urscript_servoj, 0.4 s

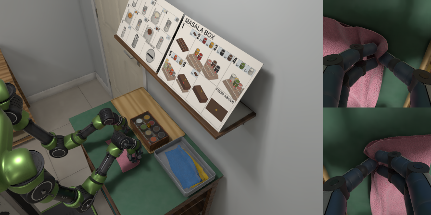R joints -18 13 112 -12 -88 -165, 553 -93 35, -2 0 -100, -100 2 2, 0, tips 0 -9 147, 12 5 147, -12 5 148. L joints -17 14 110 -11 -87 -166, 565 98 35, -2 0 -100, 100 1 -2, 0, tips 0 10 145, 12 -9 146, -12 -4 146. Torso joints 508. Base. Camera 227 -877 1343, 37 58 -72, 84 -55 0
servoj([-0.3116, 0.2291, 1.9579, -0.2094, -1.5302, -2.8724]) # right
rq_move(255) # right
set_thumb([0.000, -0.009, 0.147]) # right
set_index([0.012, 0.005, 0.147]) # right
set_middle([-0.012, 0.005, 0.148]) # right
servoj([-0.2905, 0.2517, 1.9246, -0.1913, -1.5151, -2.8940]) # left
rq_move(255) # left
set_thumb([0.000, 0.010, 0.145]) # left
set_index([0.012, -0.009, 0.146]) # left
set_middle([-0.012, -0.004, 0.146]) # left
set_torso([0.508])
set_base([0.000, 0.000, 0.0000])

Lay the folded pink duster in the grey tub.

servoj([-0.3277, 0.2280, 2.0518, -0.2343, -1.5839, -2.8832]) # right
set_thumb([0.000, 0.005, 0.141]) # right
set_index([0.012, -0.003, 0.144]) # right
set_middle([-0.012, -0.005, 0.143]) # right
servoj([-0.3058, 0.2368, 2.0366, -0.2070, -1.5703, -2.8981]) # left
set_thumb([0.000, 0.002, 0.141]) # left
set_index([0.012, -0.003, 0.144]) # left
set_middle([-0.012, 0.003, 0.143]) # left
set_base([0.000, 0.000, 0.0002])
